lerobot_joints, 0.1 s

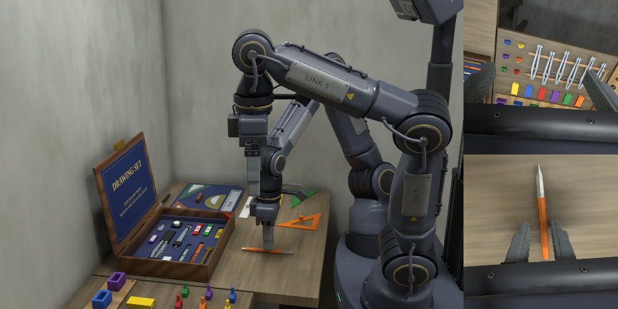R joints -32 30 7 110 -23 56 61, 355 -11 30, 0 0 -100, 13 99 0, 25. L joints -4 5 4 62 -22 114 -1, 375 322 344, 0 0 -100, 0 100 0, 110. Torso joints 333. Base. Camera 341 1212 695, 8 -94 -33, -100 -8 -3
{"right_j1.pos": -31.9, "right_j2.pos": 29.6, "right_j3.pos": 6.6, "right_j4.pos": 110.0, "right_j5.pos": -22.9, "right_j6.pos": 55.5, "right_j7.pos": 61.0, "right_grip.pos": 23, "left_j1.pos": -3.9, "left_j2.pos": 4.9, "left_j3.pos": 3.8, "left_j4.pos": 62.1, "left_j5.pos": -22.2, "left_j6.pos": 114.1, "left_j7.pos": -1.2, "left_grip.pos": 100, "t1.pos": 333.0, "forward.pos": 0.0, "left.pos": 0.0, "turn_left.pos": 0.0}

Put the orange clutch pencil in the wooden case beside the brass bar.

{"right_j1.pos": -31.8, "right_j2.pos": 30.8, "right_j3.pos": 6.1, "right_j4.pos": 110.9, "right_j5.pos": -23.6, "right_j6.pos": 53.4, "right_j7.pos": 61.5, "right_grip.pos": 23, "left_j1.pos": -3.9, "left_j2.pos": 4.9, "left_j3.pos": 3.8, "left_j4.pos": 62.1, "left_j5.pos": -22.2, "left_j6.pos": 114.1, "left_j7.pos": -1.2, "left_grip.pos": 100, "t1.pos": 333.1, "forward.pos": -0.1, "left.pos": 0.1, "turn_left.pos": 0.0}
